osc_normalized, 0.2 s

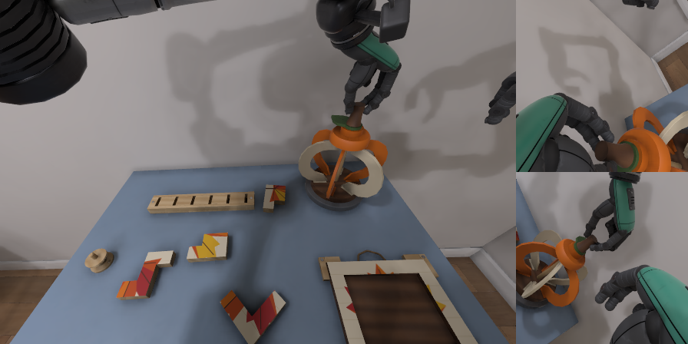R 474 -271 276, 33 0 -94, 67 71 23, 55, tips 15 11 124, 23 82 125, 6 81 126, -10 40 66, -21 39 60. L 596 -95 244, 19 5 -98, -42 91 -4, 16, tips 14 -32 124, 24 -64 126, 6 -61 125, -10 -42 58, -21 -41 53. Base. Head 12 28. Camera 201 19 411, 72 18 -67, 20 -98 -5

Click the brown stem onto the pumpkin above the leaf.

[0.000, 0.000, 0.000, 0.000, 0.000, 0.000, -0.16, 0.000, 0.000, 0.000, 0.000, 0.000, 0.000, 0.000, 0.000, 0.000, 0.000, 0.000, 0.000, 0.000, 0.000, 0.000, 0.000, -0.003, 0.005, 0.000, 0.000, 0.000, 0.73, -0.001, 0.023, 0.007, 0.004, -0.016, 0.006, -0.003, -0.012, 0.009, 0.001, -0.001, -0.008, -0.002, 0.001, -0.008, 0.000, 0.000, 0.000, 0.000, 0.000]
